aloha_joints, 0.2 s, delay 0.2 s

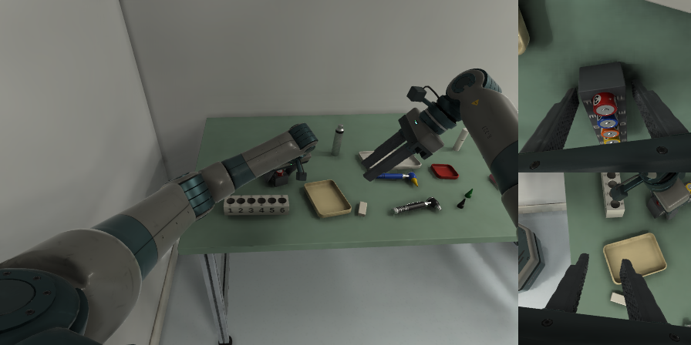R joints 80 -6 -44 35 -102 98 -73, 738 114 209, -21 52 -83, 93 36 -1, 44. L joints 56 29 -48 69 23 -94 79, 793 407 19, 28 42 -87, -83 55 0, 74. Torso joints 758. Camera 130 49 635, 65 43 -63, 55 -84 0
[0.973, 0.499, -0.831, 1.208, 0.408, -1.641, 1.381, 0.58, 1.388, -0.110, -0.766, 0.614, -1.779, 1.714, -1.283, 0.34, 0.758]

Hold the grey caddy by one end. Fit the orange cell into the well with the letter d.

[0.998, 0.507, -0.811, 1.345, 0.423, -1.789, 1.407, 0.58, 1.388, -0.110, -0.766, 0.615, -1.779, 1.714, -1.282, 0.34, 0.758]
